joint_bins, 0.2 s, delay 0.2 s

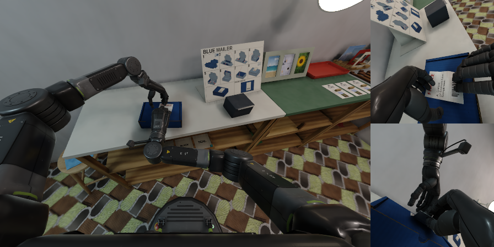R joints 48 -3 -84 85 -51 -87 87, 526 119 909, 85 -5 -53, 53 -3 85, 0, tips 15 42 124, 21 52 125, 3 52 126, -12 47 122, -27 50 109. L joints 89 31 -88 65 104 -65 -28, 589 141 910, -16 9 -98, -49 86 15, 49, tips 15 -14 124, 21 -79 125, 4 -77 125, -12 -80 122, -27 -82 109. Torso joints 273. Base. Head 0 48. Camera 100 1 1357, 63 0 -78, 0 -100 0

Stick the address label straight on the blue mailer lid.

128 128 128 128 128 128 128 1 128 128 128 128 128 128 128 128 128 128 128 128 128 128 128 127 135 130 127 128 122 121 131 128 128 128 128 128 128 128 128 128 128 128 128 128 128 128 128 128 128 128 128 128
